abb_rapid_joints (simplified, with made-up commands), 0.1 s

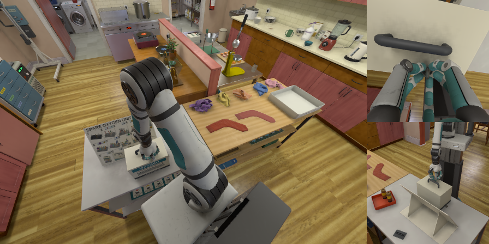R joints -8 32 130 0 19 158, 441 57 201, 0 0 -100, -86 -50 0, 23, tips 0 -20 147, 18 -8 146, 14 14 146, -8 17 146, -19 -4 146. Torso joints 896. Base. Camera 3 140 1018, 50 -40 -77, -62 -79 0
MoveAbsJ [-8.4,31.6,129.8,0.1,18.8,158.2], v10, fine, tool0;
g_MoveTo 22.6;
Set_thumb [0.0,-19.8,146.5];
Set_index [18.0,-7.8,146.2];
Set_middle [13.6,13.9,145.6];
Set_ring [-7.7,17.0,145.6];
Set_little [-18.5,-4.4,145.7];
Set_torso [896.4];
Set_base [0.0,0.0,0.0];

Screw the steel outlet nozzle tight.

MoveAbsJ [-8.6,31.6,129.8,-0.3,18.8,143.2], v20, fine, tool0;
g_MoveTo 29.6;
Set_thumb [0.0,-23.4,146.9];
Set_index [22.0,-7.8,146.2];
Set_middle [14.6,17.9,145.6];
Set_ring [-11.7,19.0,145.6];
Set_little [-21.4,-6.1,145.9];
Set_base [-0.2,0.1,0.0];
